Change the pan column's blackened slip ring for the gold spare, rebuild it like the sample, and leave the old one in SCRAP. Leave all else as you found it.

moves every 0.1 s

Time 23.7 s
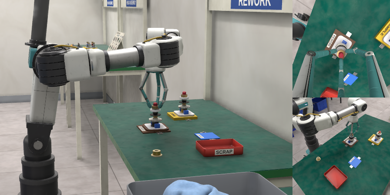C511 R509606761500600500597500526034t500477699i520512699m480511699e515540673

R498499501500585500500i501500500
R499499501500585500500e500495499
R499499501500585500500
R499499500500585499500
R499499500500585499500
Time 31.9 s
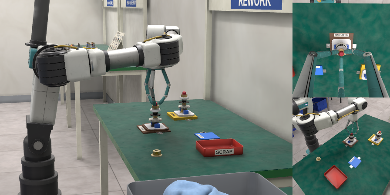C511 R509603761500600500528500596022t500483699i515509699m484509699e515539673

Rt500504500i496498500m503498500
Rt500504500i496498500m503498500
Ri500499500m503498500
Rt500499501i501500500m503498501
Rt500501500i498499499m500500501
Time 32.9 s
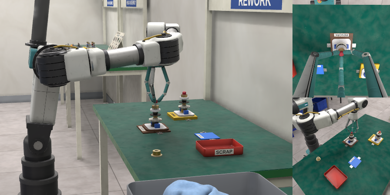C511 R509599761500600500529500596014t500487699i512507699m488507699e514537673

R496477489500535500500
R495489484500550500500e504491484
R494501480500561500500
R494508478500567500500
R493512477500569500500t500506498i492495497m507496497
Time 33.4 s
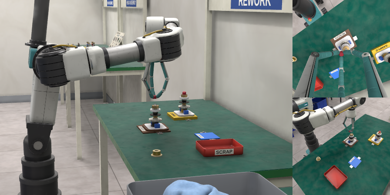C511 R508595755500600500579500562014t500487699i511507699m488507699e516534667

R493513477500570500500i491494497m508496497
R493513477500570500500t500507498m508495497
R493513478500570500500
R493513477500570500500
R494514477499570500500
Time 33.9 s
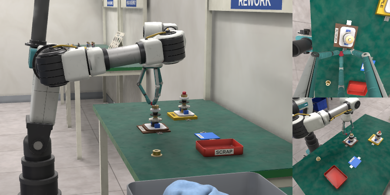C511 R506600746500600500597500475013t500487699i511507700m488507699e518535659

R493515477500570500500
R493518478500570500500e504503478
R493526477500570500500e504506477
R494534478500568500500
R495544481500559500500
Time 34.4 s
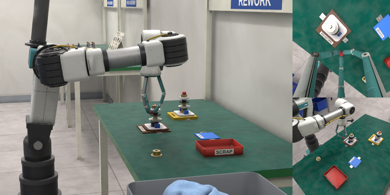C511 R504608737500600500539500408013t500487699i511507700m488507699e520537650

R495551485500547500500
R496549491499531500500
R497541495t500504499i493496498m505497498
R498531499
R498522500500502500500
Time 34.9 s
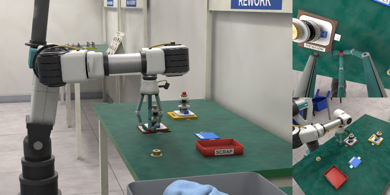C511 R503626733500600499497499400013t500487699i511507700m488507699e521545647

R499514500i494496498
R499507500
hold
hold
hold
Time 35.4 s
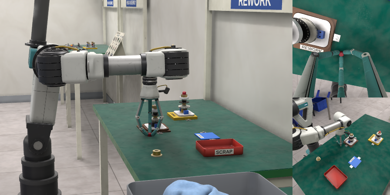C511 R503629733500600500497500400014t500487699i511507700m488507699e521547647

Rt500504499i495497499m504498499
Rt500501500i498499500m501499500
Rt500499500i501500500m499500500
R499498501t500499500i501501500m499501500
R499490501t500498500i502501500m498501500
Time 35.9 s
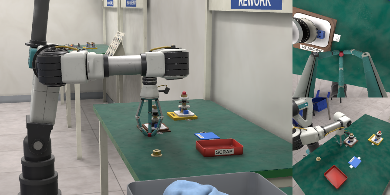C511 R503629733500600500497500400016t500486700i512508700m487507699e521547647

R499478502500502500500t500497500i502501500m498501500
R500460504500509500500t500494500i505503500m495503500
R500446507500520500500t500490500i509505499m492505500
R502443513500537500500i507504499m494504500
R502448519500553500500t500496500e495469514
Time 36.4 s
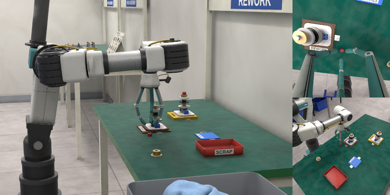C511 R503616735500600500481500402035t500475700i521512700m479512700e521540648

R503460523500564500500e494472519
R504470525500569500500
R505478526499572500500
R505482526499573500500
R504483526499573499500
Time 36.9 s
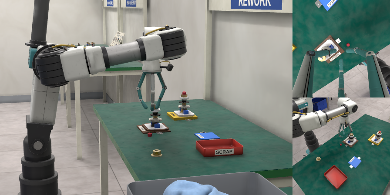C511 R505604744499600500412499453037t500475700i522513699m479512700e518531656

R504484525500573499500
R504484525500573499500
R504484525500573499500
R505484525500573499500
R504485525500572500500
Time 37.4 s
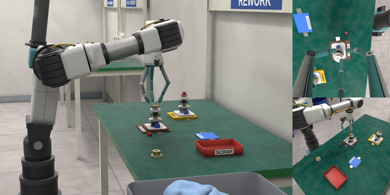C511 R507598753500600499411500545037t500475700i522513699m479512700e514525665

R504492524500570499500
R504501522500564500500
R503514518500549499500
R502524512500533500500
R500528506
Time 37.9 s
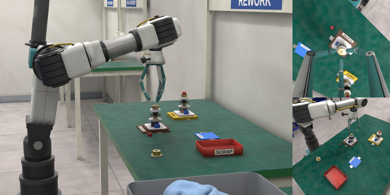C511 R509599761500600499467501595037t500475700i522513699m479512700e512523672

R499526502501508500500
R499517501
hold
R499503501
hold
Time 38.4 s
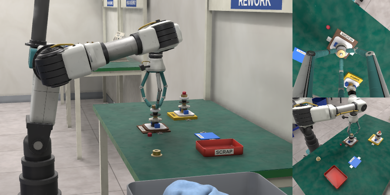C511 R509606761500600500474500597037t500475700i522513699m479512700e512526672

hold
hold
R498498500t500503500i498498500m502498500
Rt500506500i496497500m504497500
hold
Rt500506500i496498500m504498500
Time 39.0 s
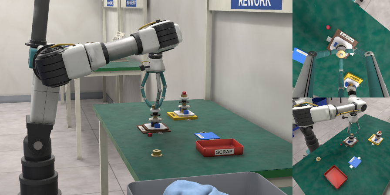C511 R509606761500600500474500597029t500480700i518510699m482510700e512526672

R499499500t500501500i496498500m505498500
R499499500499496499500i496498500m501500500
R499499500500476499500t500505499i497498499m504498499
R499499500500452499500t500510497i492495497m509495496
R499499501500432500500m510494496
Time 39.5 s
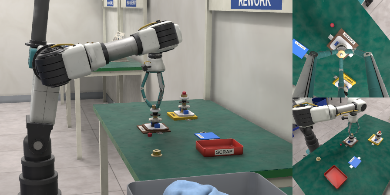C511 R509606761500600500449500586025t500482700i516510700m483509700e513527672

R499499501499422500500t500507498i494494497m508496497
R498499501499418500500t500506498
R498499501500416500500i493494497
R498499501500416500500
R499499500500416500500
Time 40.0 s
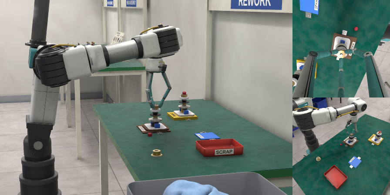C511 R509606761500600500400500496025t500482699i516510699m483509699e513531672

R498499500500416500500
R498499500499416500500
R498499500499416500500t500507498i494494498m509496497e500504502
R499499500500416500500
R499498501500416500500t500508498i493494498m510496498
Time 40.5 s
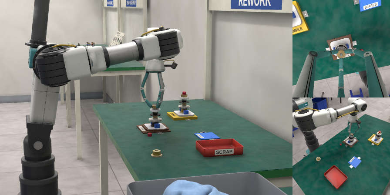C511 R509606761500600500458500409025t500481699i517509699m483509699e514533672

R499499500500416500500i492494497m510496497
R499499500500416500500t500509498
R499499500500416500500
R499499500500416500500
R499499500500416500500i491494497m510495497
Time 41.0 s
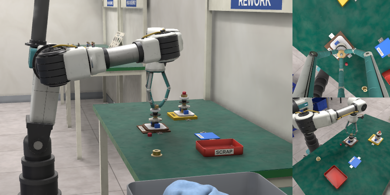C511 R509606761500600500562500421025t500482700i517509699m484509699e514535672

R499499501499416500500
R499499501499416500500
R499499501499416500500
R499499500500416500500
R499499500500416500500
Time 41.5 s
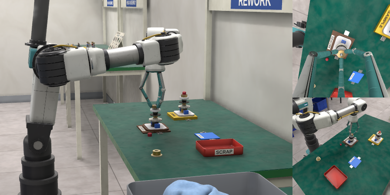C511 R509606761500600500600500508025t500482700i517510699m484509699e514538673

R499499500500416500500
R499499501500416500500
R499499501499420500500
R499499501499440500500
R499499501500464500500
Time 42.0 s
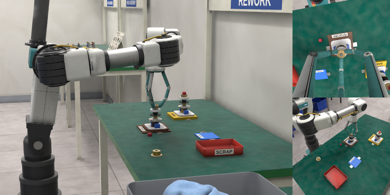C511 R509606761500600500537500593024t500482700i517510699m484509699e515539673

R499499501500484500500
hold
hold
hold
Rt500507498i493494498m508496498
R499498501500504500500t500502499i498498499m503499499
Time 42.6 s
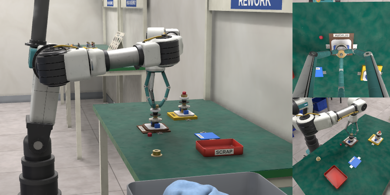C511 R509606761500600500529500596025t500482700i517510699m483509700e515539673

R499498501500524500500t500499500i501500500m499500500
R499498501500549500500t500499500i501501500m499501500
R498499501500569500500t500498500i501502500m498501500
R498499501500579500500t500498500i502502500m498501500
R498499500500583499500t500496500i503502500m497502500
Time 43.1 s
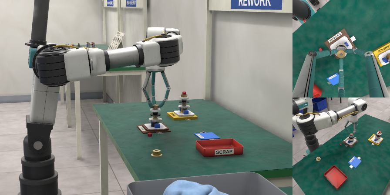C511 R509605761500600500577500564030t500479700i519511699m481511700e515539673

R499499500500584499500i502501500
R499499500500585499500m498501500e499493500
R499499500500585500500
R499499500500585500500
R499500501500585500500
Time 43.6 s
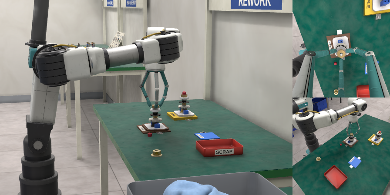C511 R509605761500600500586500449036t500475700i521512700m479512700e514536673

R499500501500585499500
R499500501500585499500
R498499500500585499500
R498499500500585499500
R499499500500585499500
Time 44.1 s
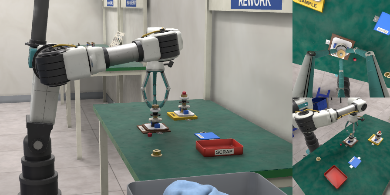C511 R509605761500600499492500400036t500475700i521512700m479512700e514535672

R499499501500585500500
R499499501500585500500
R499499501500585500500e499493499
R499499500500585499500
R499499500500585499500
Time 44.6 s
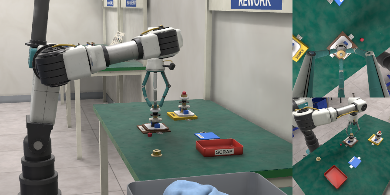C511 R509605761500600500407500463036t500475700i521512700m479512700e514532672

R498499501500585499500
R499499501500585500500
R499499501500585500500
R499499501500584500500
R499499501500584500500
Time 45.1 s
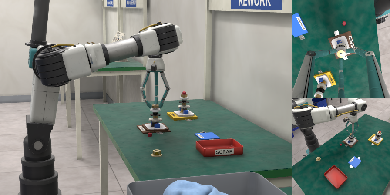C511 R509605761500600500425500567036t500475700i521512700m479512700e513529672

R498499500500581500500
R499499500500560499500
R498499500500536500500
R499499501500516500500
R499499501
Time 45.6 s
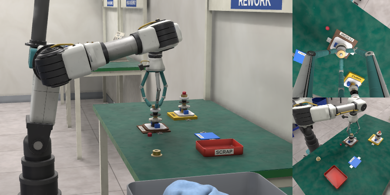C511 R509605761500600500480500598036t500475700i521512700m479512700e512526672

hold
hold
Rt500504500i498499500m503498500
R499500500t500506500i496497500m505497500
Rt500506500
Rt500506500i496497500m505497500
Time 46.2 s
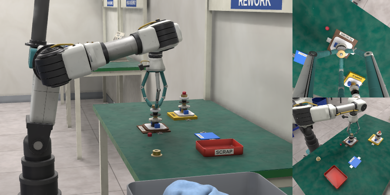C511 R509605761500600500481500598028t500480700i518510699m482510700e512526672

Rt500501500i499500500m501499500
R498500501500496500500t500505498i494497498m506496498
R498500501500475500500t500509496i489494496m511493495
R498500501500451500500i489493496m512493496
R499499501500431500500m512495496
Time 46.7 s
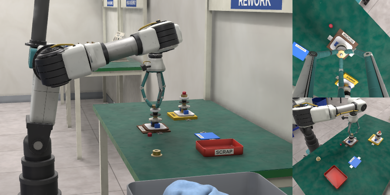C511 R509606761500600500463500593024t500482699i516510699m483509699e513527672

R499499501500421500500i491493497
R499499501500417500500
R498499501500415500500
R498499500500415500500
R498499500500415500500e501506501
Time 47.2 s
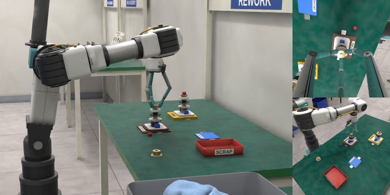C511 R509606761500600500400500501024t500482699i516509699m484509699e513531672

R498499500500415499500
R498499500500415499500
R498499500500415500500
R499500500500415500500
R499500501500415500500
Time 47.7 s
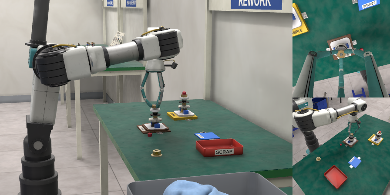C511 R509606761500600500455500411024t500482699i516509699m484509699e514533672

R499500500500415500500
R499499500500415500500
R499499500500415500500
R499500500500415500500
R499500500500415500500
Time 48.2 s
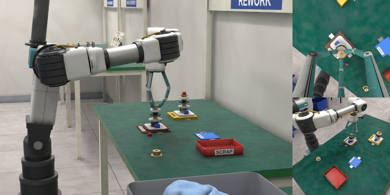C511 R509606761500600500560500420024t500482699i516509699m484509699e514536672

R499500500500415500500
R499500500500415500500
R499500501500415500500
R499500501500415500500
R499500501500415500500
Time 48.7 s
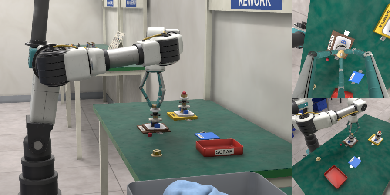C511 R509606761500600500598500518024t500482699i516509699m484509699e515538672

R499500501500415500500
R499500501500415500500
R499499501500419500500
R499498501500439500500
R498497501
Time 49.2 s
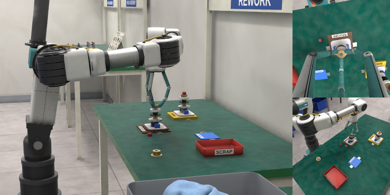C511 R509605761500600500537500593024t500482699i517509699m484510699e515539672

R498495501
R498494501
R499494501500498499500
Rt500508498i489494496m510493496
hold
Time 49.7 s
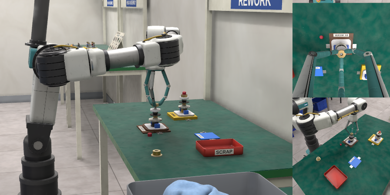C511 R509604761500600500529500596024t500482699i517509699m484510699e515539673

hold
hold
R498491500
R499482500
R501473500500502500500
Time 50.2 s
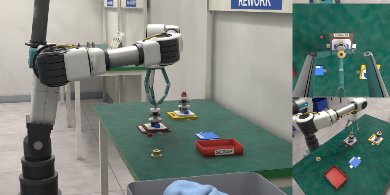C511 R509601761500600500529500596024t500482699i517509699m484510699e514538673

R505470501500505500500
R514478501500511500500
R526491502500519500500
R541509502499529500500
R553526502499537500500
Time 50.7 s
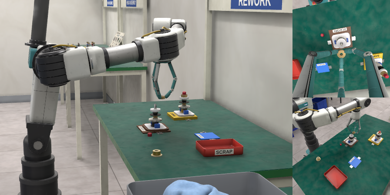C511 R518597762500600500548500587024t500482699i517509699m484510699e514534673

R558542503500540500500
R555553502500539499500
R544561502500532499500
R532563501500523499500
R518555501500514499500
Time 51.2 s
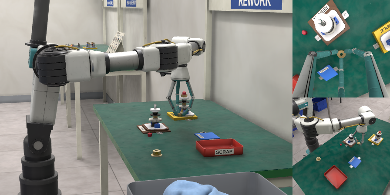C511 R535615762499600499580501560024t500482699i517509699m484510699e514545676

R509545500
R502532500
R500524500i488494496m509493497
R499515500
hold
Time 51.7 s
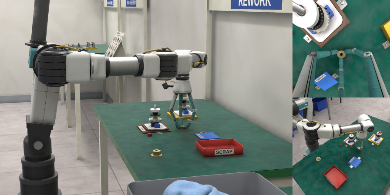C511 R538630762500600499583500555024t500482699i516509699m483509699e514552677

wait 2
Rt500506499i492495497m508495497
R499500501t500502499i497498499m503498499
Rt500499500i501500500m499500500
R499499501t500499500i501501500m499501500
R498491501t500498500i502501500m498501500
R498479500t500498500i502501500m498501500
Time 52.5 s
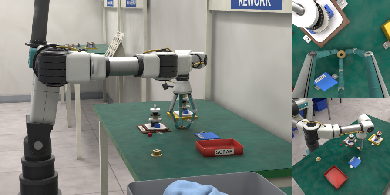C511 R538629762500600499583500555029t500479699i518511699m481510699e514552677

R494461500t500494500i505503500m495503500
R489447500t500489500i509505500m491506500
R476438500t500485500i513508500m487508500
R463435500t500488500i511506500
R449441499
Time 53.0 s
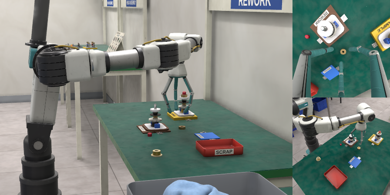C511 R531609762500600500583500555062t500462699i532519699m468518699e514542675

R441450498
R441466498m499501500e499480495
R447483498
R460505499
R472523499
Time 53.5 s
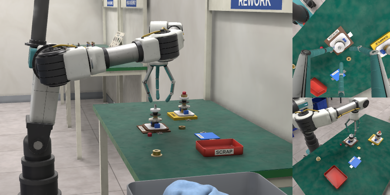C511 R511600761501600500583500555064t500461699i533519699m466519699e514535673

R485535500
R492539500
R496539500
R498538500
R499534500
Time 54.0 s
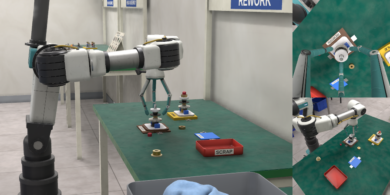C511 R509615761500600499583500555064t500461699i533519699m466519699e515542673

R499529500
R499520500
hold
hold
hold
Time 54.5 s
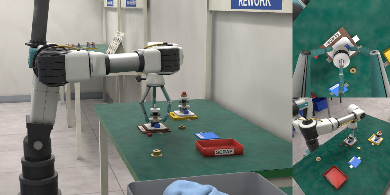C511 R509621761500600499583500555064t500461699i533519699m466519699e515546672

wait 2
R499499501t500505500i496498500m504498500
R499498502501500500500
Rt500505500m504498500
Rt500505500i496498500m504497500
Ri496498500m504497500
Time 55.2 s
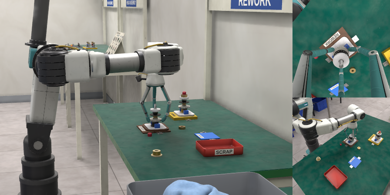C511 R509621761500600500583500555054t500467699i529517699m471517700e515546672

R498498501t500505500i496498500m504497500
R499492501t500501500i499499500m502499500
R499486501t500505499i494496499m507496498
R499477501t500509497i488493497m513493496
R498472500t500512497i486492496m515492496
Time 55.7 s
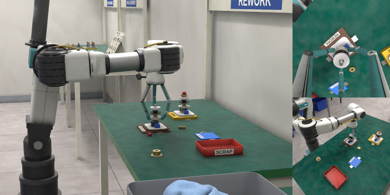C511 R509618761500600500583500555049t500469699i527516699m473516699e515545672

R499468500
R499467500
R499466501m513491497
R499466501t500510498
R498466501
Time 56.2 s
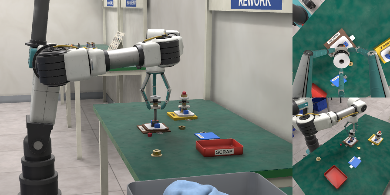C511 R509606761500600501583500555049t500470699i527516699m473516699e515539672

R499467500
R501467500
R505469501
R511476501
R518484501
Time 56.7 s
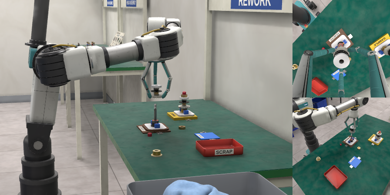C511 R510594761500600500583500555049t500470699i527516699m473515699e514533673

R525494501
R531501501
R534507501
R535510502
R535511502
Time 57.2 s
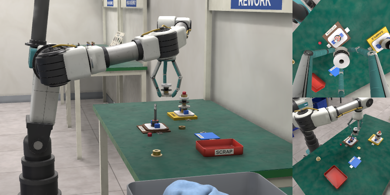C511 R522594762500600500583500555049t500470699i527516699m473515699e513533673

R535512502
R534515501
R531519501
R525523501
R518525501
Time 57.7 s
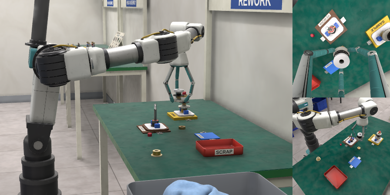C511 R535601762500600500583500555049t500470699i527516699m473515699e513537676

R510524501
R505519501
R502512501
hold
hold
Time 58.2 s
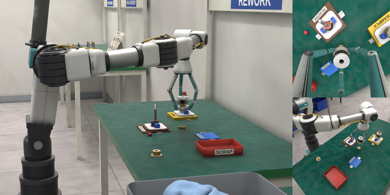C511 R538608762500600500583500555049t500470699i527516699m473515699e513541676

hold
hold
R498506500
R498514500
R497526500
R498533500
